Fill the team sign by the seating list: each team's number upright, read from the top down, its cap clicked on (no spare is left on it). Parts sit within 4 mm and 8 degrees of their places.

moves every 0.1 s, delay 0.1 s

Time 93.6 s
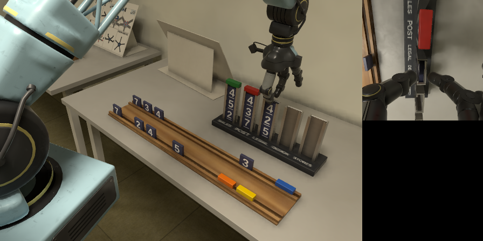C534 R574619465506600507569491572019t500478675i530610669m500520678r470612667e504479396

Ri500510492m500501500
R500497500t500496500i500506495m500504500r500506495
R500492500t500493500i500503497m500507500
R497488494t500494500
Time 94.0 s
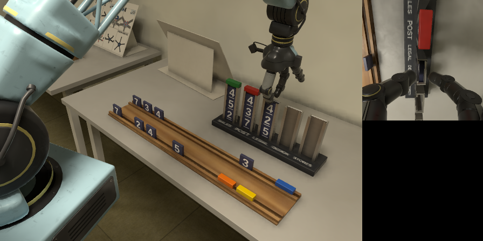C534 R574618466506600507569491572022t500476676i530622659m500521678r470624658e504479396

R492486484r500502498e494484485
R487490471i500504497
R483498461500500499500
R480507457i500502498r500503497
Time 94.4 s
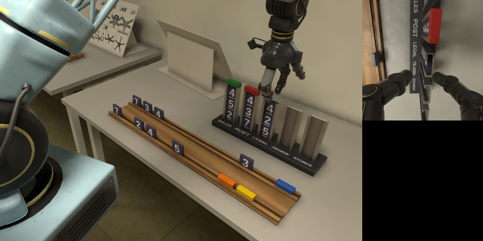C534 R571613459506600508569490572033t500471676i530622659m500527678r470623659e502472391

R480513456500500500500
R481518457
R482521458
R482523460500500500500
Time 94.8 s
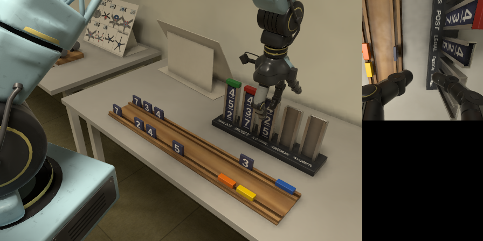C534 R563619440508599508569489572034t500470676i530625657m500527678r470622659e498465382

R483525460
R483527461
R484530462
R485531464
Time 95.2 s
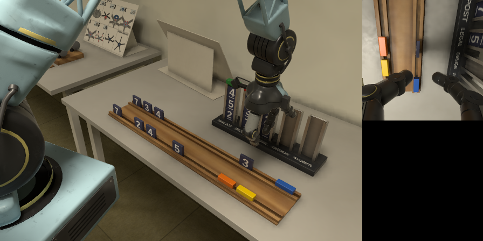C534 R555629423508599509568488572034t500470676i530624657m500527678r470622659e501464377

R486532464
R487531467
R488529472
R490523478
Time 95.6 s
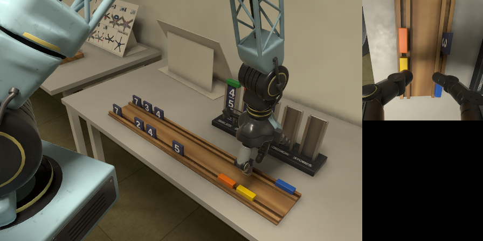C534 R549643407507599509569489572034t500470676i530624657m500527678r470622659e508468374

R493517484
R496510490
R498505496500500500500
hold
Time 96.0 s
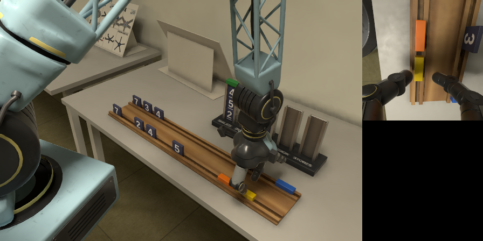C534 R546651400507599509569489572034t500470676i530624657m500527678r470622659e513472373

hold
R500507500t500502500m500498500r500502498
R499515501t500503499m500496499
R499518501t500511497i500495504m500484495r500499500
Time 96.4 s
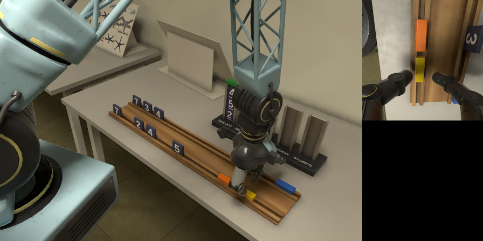C534 R546653400508599509569488572033t500471676i530624657m500527678r470622659e514473373

R500515500t500502500i500500499m500498500r500503497
R500508499t500504501i500501499m500499502
Rt500497502m500501503
Rm500497501
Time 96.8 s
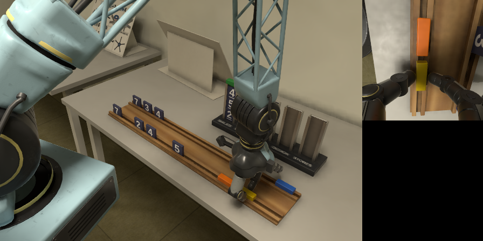C534 R546659400507599509569489572022t500476675i530623658m500521677r470620661e518478375

Rt500497500m500495500
Rt500504499m500494498
Rt500514495i500495505m500482492r500501499
Rt500523491i500493506m500471485r500497502
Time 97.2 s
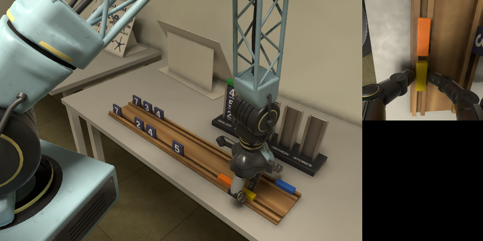C534 R545659400507599509569489572019t500474676i530625657m500517678r470621661e518478375

R500498500t500524490i500493506m500468483r500494505
R500492500i500490508m500468483r500493505
R500483502i500493505r500495503
R502474506i500495503r500496503
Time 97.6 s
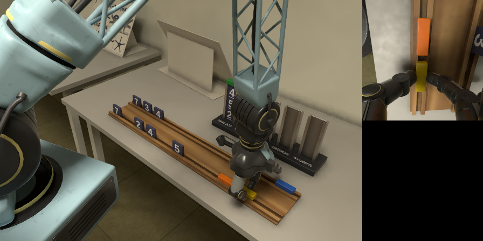C534 R546657400508599509569489572012t500479675i530614666m500514676r470613667e517477375

R505466512r500494504
R508460519i500501499r500493504
R510458525r500497501
R512460531i500504497r500498501
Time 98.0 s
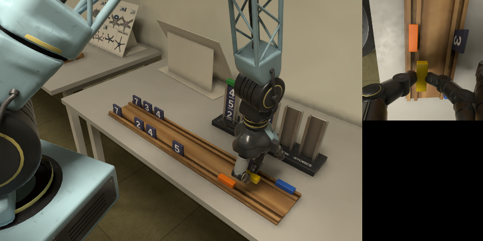C534 R547643405508599509569488572009t500480674i530604673m500512676r470606672e508467372

R514463536r500495502
R517467539
R518472541
R519476543r500495502
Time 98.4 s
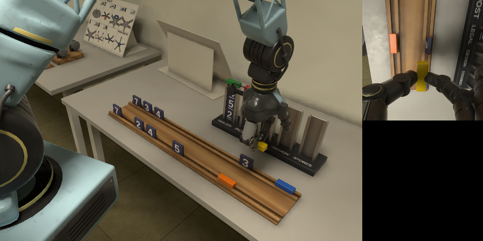C534 R553627419508599508569489572009t500480674i530602674m500512676r470600674e499461374

R519479545
R520482546
R520485546
R521489547
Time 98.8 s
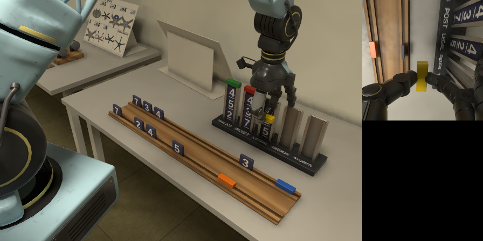C534 R562618439507599508569489572010t500480674i530602674m500513676r470596676e497464381

R521492546
R519496541
R516498533
R512500524
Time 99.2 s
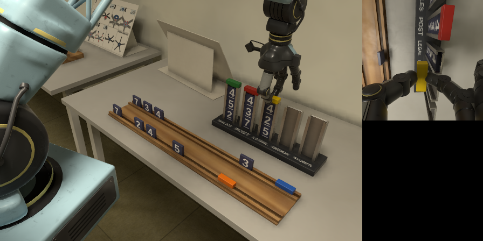C534 R570614458507599508569489572011t500480675i530602674m500514676r470596676e501472391

R508501516
hold
R501499501
hold
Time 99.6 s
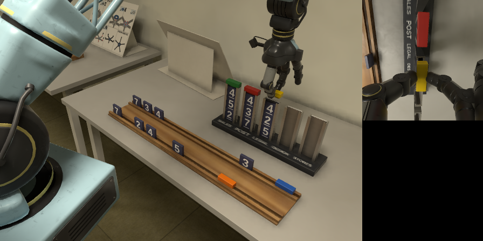C534 R574614466507599508569489572012t500480675i530602674m500514677r470595676e503476395

hold
R500507501499500501500
R500512501498500502500
R500514501499500502500
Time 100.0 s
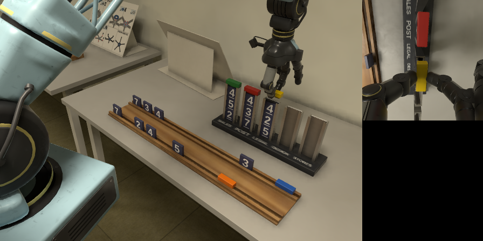C534 R574615466507599508569489572012t500479675i530602674m500515677r470595676e503477395

R500510500
R500507499
R500507500
R500508500
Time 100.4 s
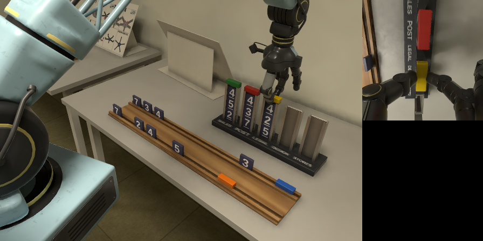C534 R574619466505600507569491572012t500479675i530602674m500515677r470595676e505480397

R500509500
R500509500
hold
hold
R500502500
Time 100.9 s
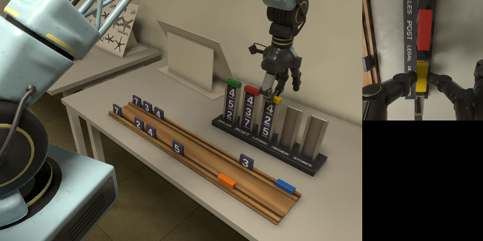C534 R574620466505600507569491572012t500480674i530602674m500515677r470595676e505480397

R500497500
R500497500
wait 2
Rt500511496i500503498m500483493
Rt500501500i500501500m500499500
Rt500499500m500501500
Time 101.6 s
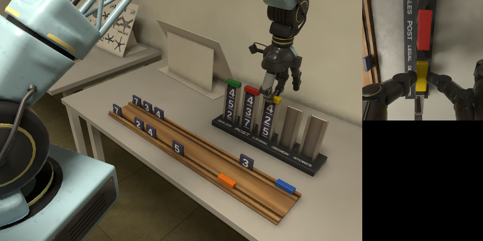C534 R574619466505600507569491572013t500479675i530601675m500515677r470595676e505480397

hold
Rt500500499m500500499
Rt500499499m500501499r500502499
Rt500495500i500505497m500506500r500507497
Rt500491500i500513491m500511500r500518490
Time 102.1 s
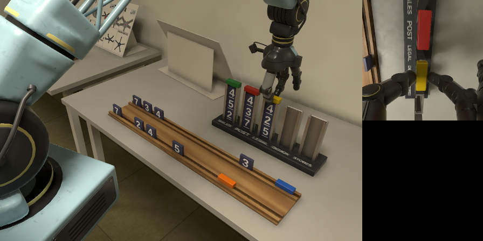C534 R574619466505600507569491572018t500477675i530602674m500518677r470596676e505480397

Rt500492501i500515489m500509501r500520488
Rt500496501i500510493r500517488
Rt500500501i500511491r500512491
Ri500508493r500508493
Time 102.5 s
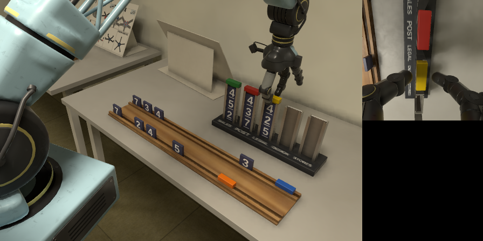C534 R574619466505600507569491572035t500469676i530616664m500527678r470616664e505480397

Rr500505496
Ri500505496
R500497500r500502499
R500491500
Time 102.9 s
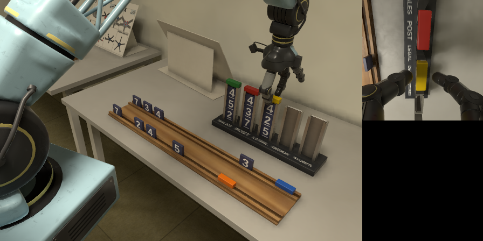C534 R574619466505600507569491572034t500470676i530620661m500527678r470624657e505480397

R496485494i500504496
R488482485
R479485474t500504500i500502498m500496500
R472492464500500499500t500506500m500495500
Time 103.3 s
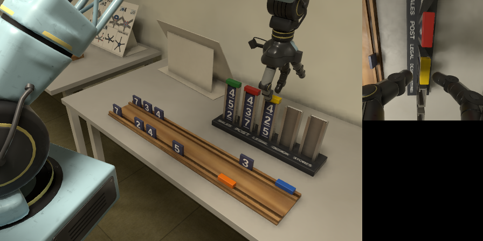C534 R572614463505600507569491572034t500470676i530622659m500527678r470625657e502475393

R469501458m500495500
R468509457500500500500t500504499m500495499
R471519459500500500500t500510497i500499500m500485495r500496503
R475529463500500500500t500501500i500505496m500499500r500500499
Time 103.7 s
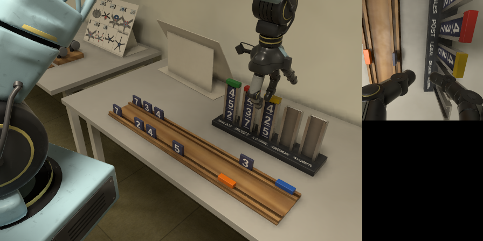C534 R559614446507599508569490572023t500475676i530621660m500522678r470625657e494463384

R481538469500500500500i500505496r500501499
R487545476i500503497
R493547483500500500500i500503497
R498544490
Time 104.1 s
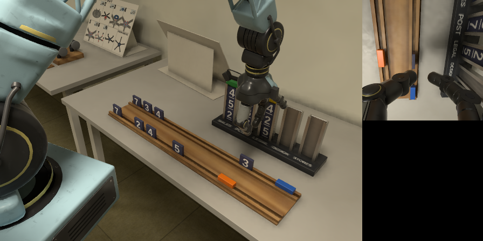C534 R550629432507599509569489572019t500477676i530623658m500520678r470625657e497465383

R501536495
R502526499
R502515500
hold
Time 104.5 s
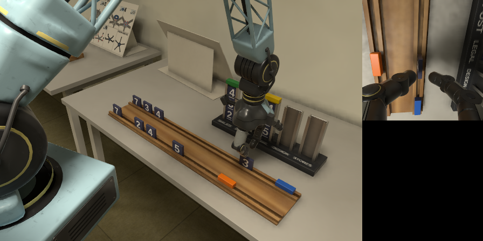C534 R550645430507599508569489572021t500477676i530624657m500521678r470625657e506474388

hold
hold
R499509499t500501500
R498519498t500505499i500498502m500493498r500498502
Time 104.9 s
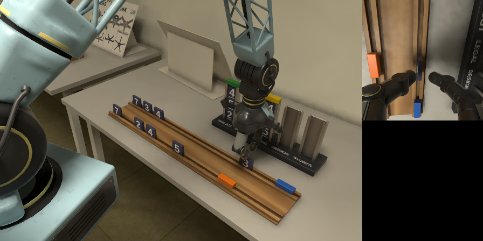C534 R551647430507599509569489572021t500477676i530625657m500521678r470625657e506475388

R499520499t500501500i500501500m500499500r500499500
R499515499t500504500m500497500r500500499
R500508500t500504500m500498501r500501499
Rm500497500
